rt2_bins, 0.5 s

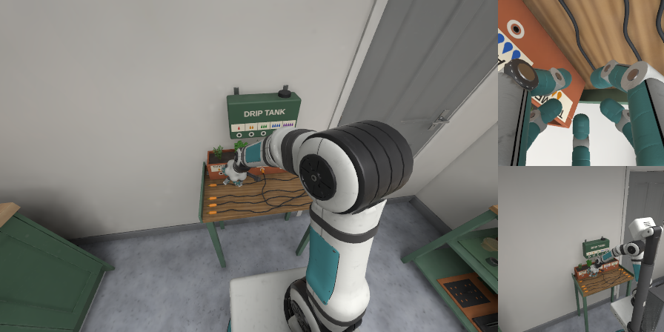R 593 180 133, 47 23 -85, -20 97 15, 40, tips 0 -28 147, 27 -9 147, 17 23 147, -16 23 147, -27 -8 147. Base. Camera 23 176 732, 72 -10 -68, -14 -99 0

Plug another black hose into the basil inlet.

0 135 171 117 100 165 182 190 128 128 128 128 128 128 128 128 128 128 128 128 128 128 128 128 128 128
